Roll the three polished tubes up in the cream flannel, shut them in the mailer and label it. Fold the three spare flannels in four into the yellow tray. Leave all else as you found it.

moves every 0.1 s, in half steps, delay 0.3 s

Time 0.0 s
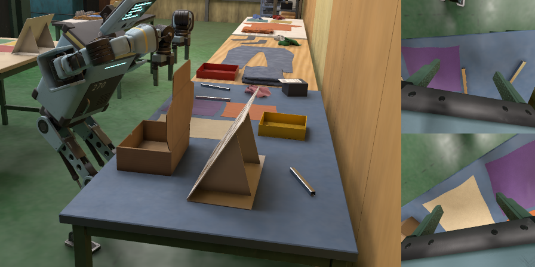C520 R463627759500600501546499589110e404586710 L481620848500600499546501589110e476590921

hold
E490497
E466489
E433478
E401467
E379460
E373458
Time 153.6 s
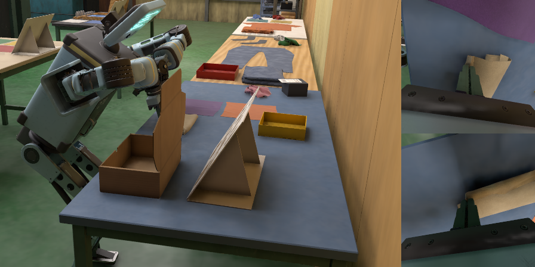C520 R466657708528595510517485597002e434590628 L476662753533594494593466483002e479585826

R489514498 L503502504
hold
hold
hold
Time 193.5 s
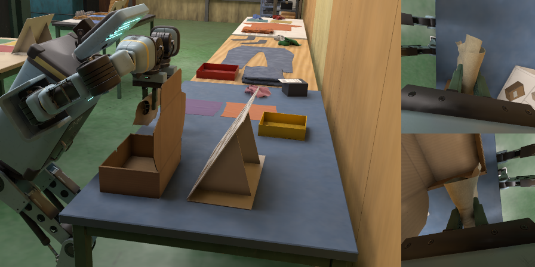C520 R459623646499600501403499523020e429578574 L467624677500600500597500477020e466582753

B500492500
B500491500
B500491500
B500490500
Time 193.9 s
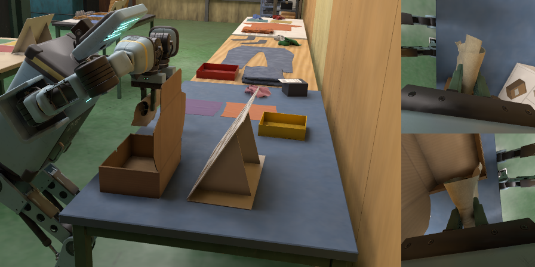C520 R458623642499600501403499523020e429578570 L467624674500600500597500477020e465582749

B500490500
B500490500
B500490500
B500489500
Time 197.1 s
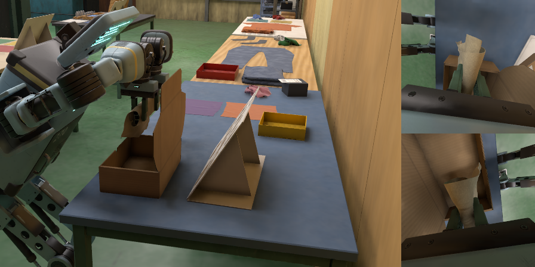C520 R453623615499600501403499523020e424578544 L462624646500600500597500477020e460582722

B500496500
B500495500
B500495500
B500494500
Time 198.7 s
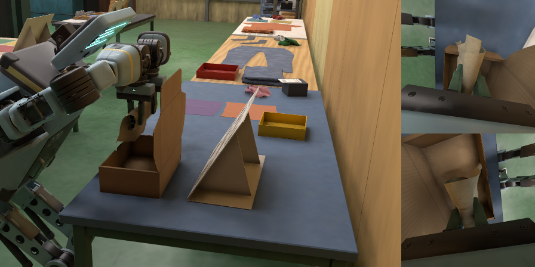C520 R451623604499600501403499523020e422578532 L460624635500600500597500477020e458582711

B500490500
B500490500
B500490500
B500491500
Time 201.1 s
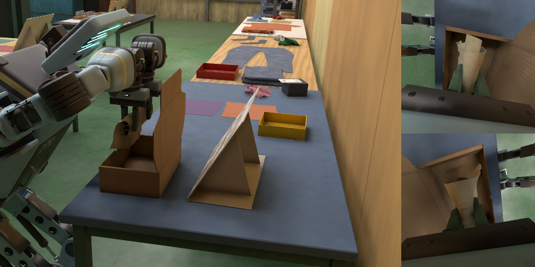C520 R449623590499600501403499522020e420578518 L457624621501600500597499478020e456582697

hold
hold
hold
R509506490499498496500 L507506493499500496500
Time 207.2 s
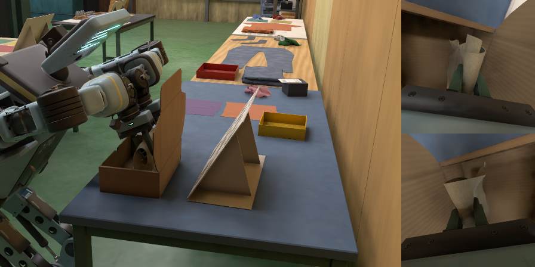C520 R466641583546589492413546516019e420584513 L473641615547588491586452484020e457584696

R502512500 L502512500
R502514500 L502514500
R500510500 L500510500
hold
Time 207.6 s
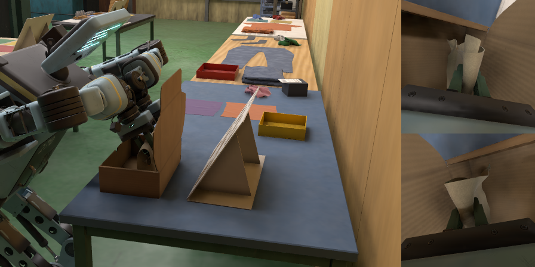C520 R468641583552585491416552516019e420585513 L476642614553584490583446484020e457585695

hold
hold
hold
hold
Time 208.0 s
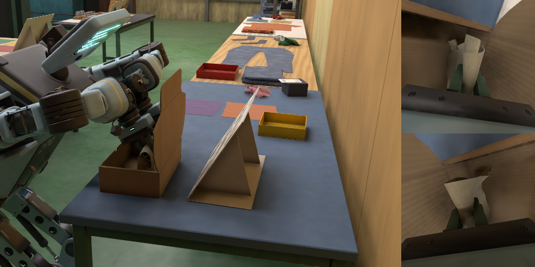C520 R468643582551585491416552516019e421585513 L476643614553585490583447484020e458586695

R492498501501498504500 L492500501501498506500
R482500503501498508500 L484500503502498510500
R478502504502500510500 L481502505502500512500
R479502506502500510500 L481504505502500512500
R481502505502498512500 L481504505502498512500
R480504503502498512500 L479504506502498512500
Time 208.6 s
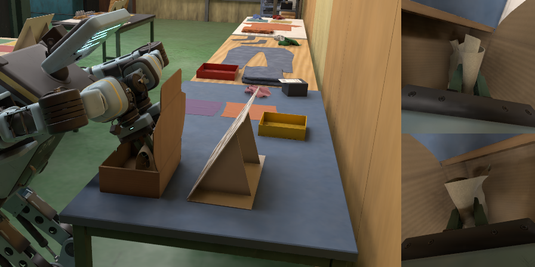C520 R466643583548587492414549516019e420585513 L473644615549587491585450484020e458586695

R478504504502500510500 L479504506502500512500
R478504504502500510500 L481504505502500512500
R478504504502500512500e498496500 L479506506502500514500
R478506504502500512500e498496500 L479506506502498514500
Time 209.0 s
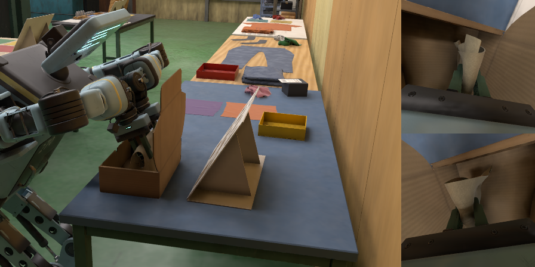C520 R462644584540592493410540517019e420586513 L469645616541591492589458483020e458587696

R478506504502500512500 L477508506504498513500
R476508504502500514500 L477510506505500515500
R478510504502500514500 L479510506503500516500e500502500
R480510503502500512500 L479512506502500514500
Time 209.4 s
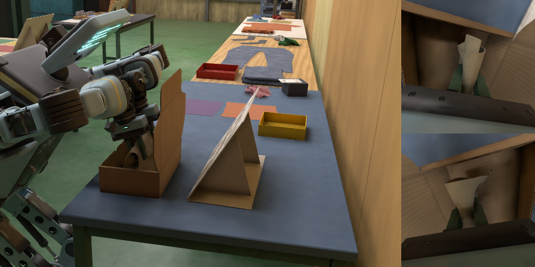C520 R457646585531595495407532517019e420586513 L464646617532594494593467483020e459588695

R480510503502500510500 L481512505502500512500
R480510501502500510500 L481512505502500512500
R482512503502500510500 L481512505504500512500
R484512503502500510500 L483512505504498512500
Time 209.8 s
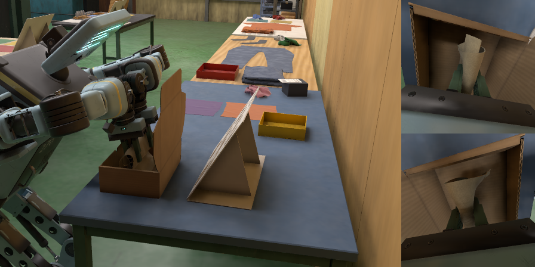C520 R452648586521598496404522518019e421588513 L459649617522597495596477482020e459589696

R484512501504500510500 L485514505502498512500
R486514500502500510500 L487514504502500510500
R488514502501500508500 L488514504504500510500
R488514502501500506500 L488516504504500510500
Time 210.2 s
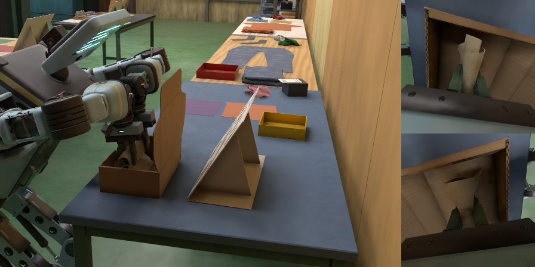C520 R448651586513599498403513518019e422590512 L455652618514599497597486482020e460592695

R490514500501500506500 L488516504501500508500
R490514500501500508500 L490516504501500508500
R492514499501500508500 L492516503503500508500
R494514499501500506500e502506500 L494514503503500508500
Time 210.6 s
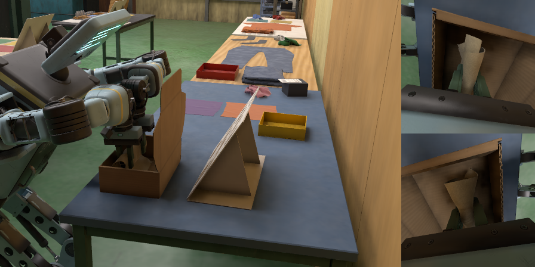C520 R446654587507600499402507518019e423592512 L453655619507600498598493481020e461595695

R496508501 L496508503
hold
R500500498
L500500500
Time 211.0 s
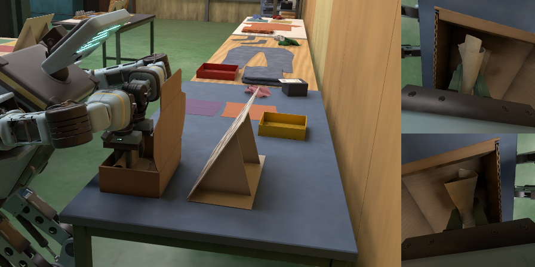C520 R444657587501600501402501518019e424594512 L451658619502600499598498481020e461597695

hold
hold
hold
hold
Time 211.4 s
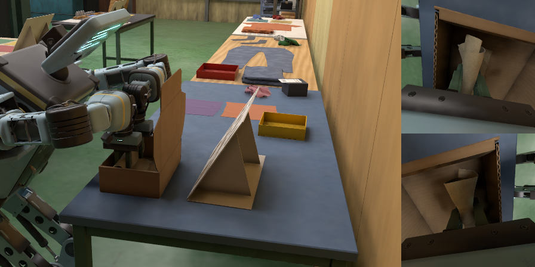C520 R444658587501600501402501518019e423594512 L451658619502600499598498481020e461597695

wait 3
R496504501500500500500 L496506503500500502500
R492512501500500502500 L492512503
R494514501 L492514503500500502500
R496512499500500502500 L494514503501500504500
R496512499501500504500 L496514503501500506500
R498512500501500506500 L498512502503500508500
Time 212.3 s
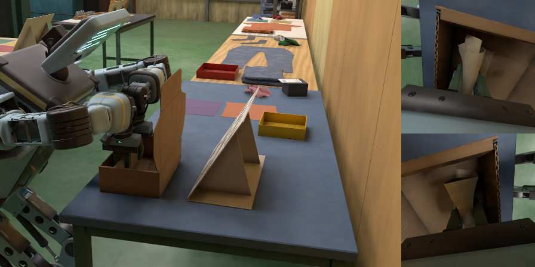C520 R443659587500600501402500518019e424595512 L450660619501600499598499481020e461598695

R500510500501500508500 L500510502504500510500
R500508498502500510500 L500508502502500510500
R500504498502500512500 L498504502502500512500
R500502500502500514500 L498502500505500515500
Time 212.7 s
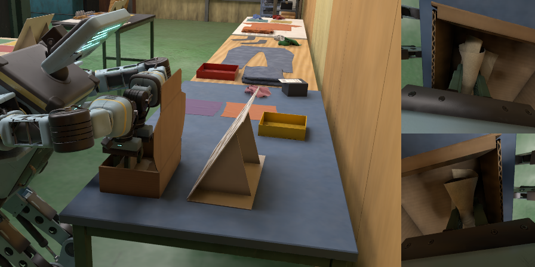C520 R442662588495600502402495518020e425598513 L449663619496600500598504481020e462601695

R500502498502500514500 L498502500505500517500
R500500498504500513500e503506504 L500500500503500516500
R502500500503500516500 L500500502503500516500
R502500500503500516500 L500500502505500517500e501504496
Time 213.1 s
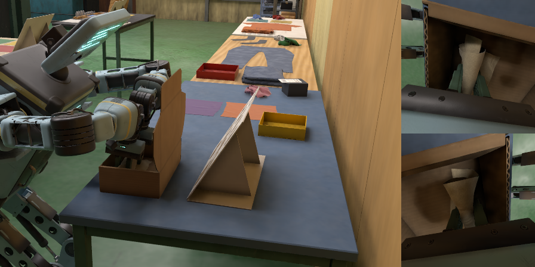C520 R442663587485599503403484518020e425600513 L449664619485599502597515482020e463604694

R504500499502500514500 L502500500505500517500
R504498497502500514500 L502498500502500514500
L500498500502500510500
R500500500500500502500
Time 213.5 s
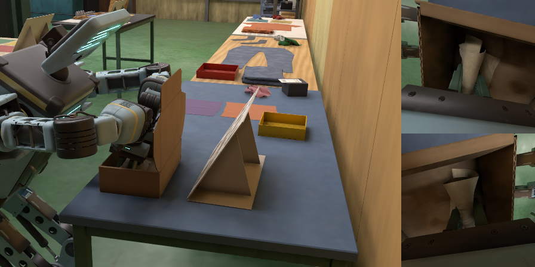C520 R443663587473596506406472517020e427602514 L449664619474596505595527482020e463605693

L500500500
hold
hold
R504498499 L502498500
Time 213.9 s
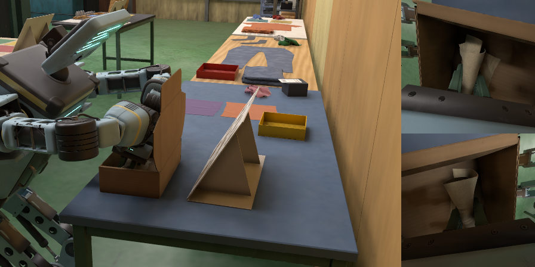C520 R443663587469595507407468517020e427603514 L450664619470595505594531483020e463606693

R504496499500500500510 L504498499502500500510
R506496499 L504496499
R506496499 L504496499
R504496499 L504496499
R504496499500500498506 L504496499500500500506
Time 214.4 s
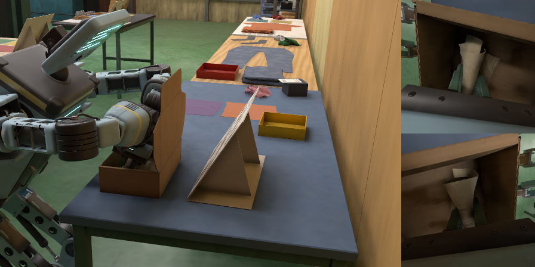C520 R443662587469595507407468517028e427603514 L450663619470595506594531483030e463606692

R506496499 L506496499500500498500
R508496497499500496505 L508496499497500496505
R508494499 L508494499497500494500
R508494499499500496506e498486502 L508494499499500494505
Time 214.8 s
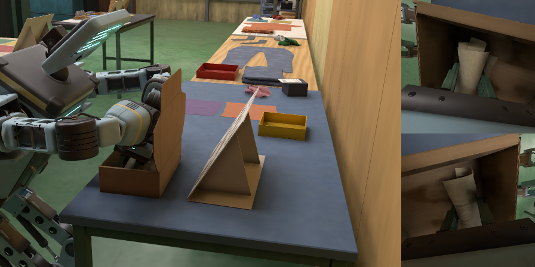C520 R445661587470595506406469517036e427602514 L451663619470595506594531483036e463606692

R508494499499500494500e498486502 L508494497
R508494499499500494506 L508494497499500496507
R508494499499500494500 L510494498499500494500
R508494499499502494507 L510494498499500492507
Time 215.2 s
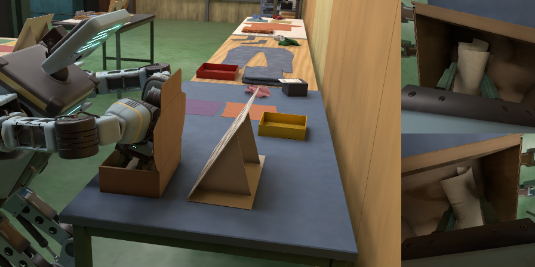C520 R446660587472596506406472517047e427600514 L453661619474596505595527483046e463604692

R510492498499500492500 L510492498499500492500
R510492496499500492506 L510492498499500492506
R508492499499500492500 L510492498499500492500
R508494499499500494500 L508494499499500494500
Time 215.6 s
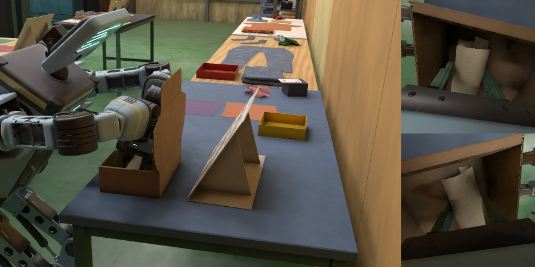C520 R448659586476597505405476518060e426599514 L455660618477597504596523482060e463603692

R506496499497500496500 L504496499499500496500
hold
R500500500500500500500
hold
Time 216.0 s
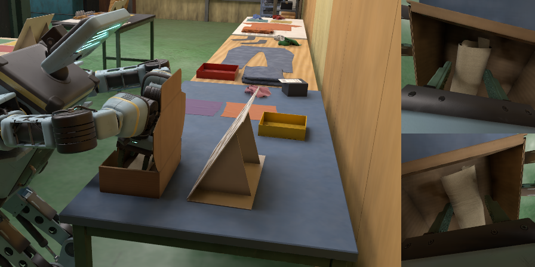C520 R450657586482598504403482518066e426598514 L457658618483598503597517482066e462601693

R500498500 L500498500
R500488500499500496500 L502488500499500496500
R502476500499500492503 L502474500499500492503
R502470500498500490500 L500468500499500492500
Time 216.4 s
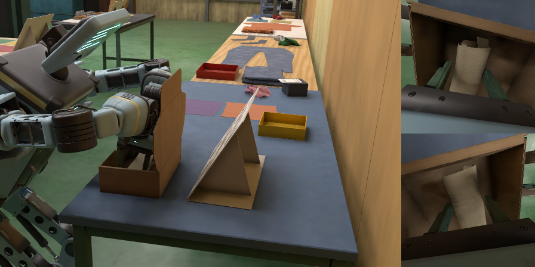C520 R450657586482598504403482518066e426598514 L457658618484599503597517482066e462601693

R502468500499500492500 L502470500499500492500
R500470500499500492500 L502470500498500490500
R500472500499500492500 L502472500499500492500
R500482500 L500482500
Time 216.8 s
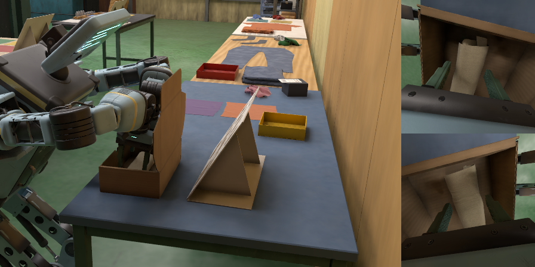C520 R451653586487599503403487518069e425595514 L457654618488599502598512482069e462598693

R500494500500500498500e496488503 L500494500500500498500
R502500500
hold
R500498498500500500495 L500498502500500500494e497490507
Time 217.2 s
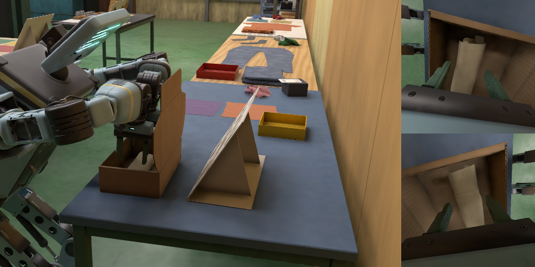C520 R451647586492600502402492518069e423591514 L457648618493600502598507482069e461594694

R494486487498500498500 L501486516500500498500
R488472474497500494489 L501472530499500496490
R486466466499500494500 L498466537499502494500
R486466466499500494493 L498464537499502494494
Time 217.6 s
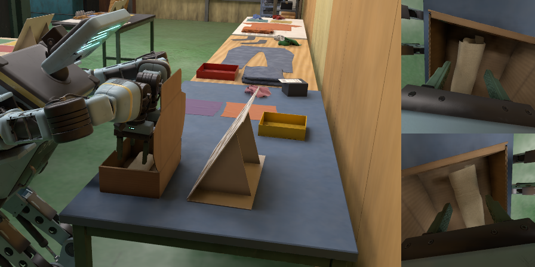C520 R451646585493600502402493518064e422590513 L458647618494600501598506482063e460593695

R486468466497500494500 L500464536499500494500
R487470470499500494500 L502468534499500496500
R493482481499500496500 L501480520500500498500
hold
